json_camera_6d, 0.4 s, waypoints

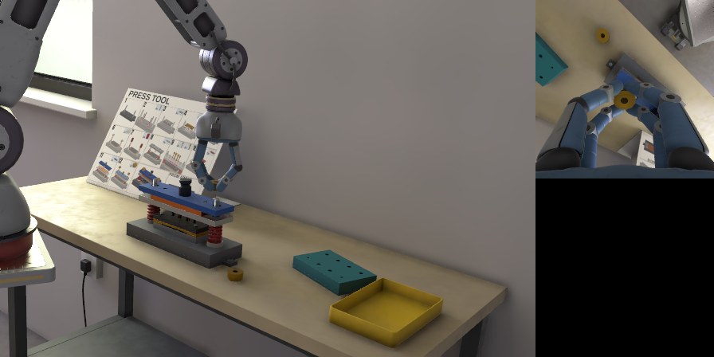R -106 9 1305, -8 97 24, -100 -7 -3, 2, tips 19 -9 145, 18 9 144, -18 8 145, -18 -9 145. Camera 1308, 8 -97 -25
{"arm": {"position": [-0.106, 0.009, 1.305], "rotation": [0.013, 0.245, -0.969, -0.997, -0.071, -0.031], "gripper": 0.002, "thumb": [0.019, -0.009, 0.145], "index": [0.018, 0.009, 0.144], "middle": [-0.018, 0.008, 0.145], "ring": [-0.018, -0.009, 0.145]}}

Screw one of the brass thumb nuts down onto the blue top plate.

{"arm": {"position": [-0.103, 0.018, 1.314], "rotation": [0.063, 0.253, -0.965, -0.995, -0.054, -0.079], "gripper": 0.000, "thumb": [0.019, -0.004, 0.143], "index": [0.018, 0.002, 0.141], "middle": [-0.018, 0.000, 0.141], "ring": [-0.018, -0.001, 0.141]}}
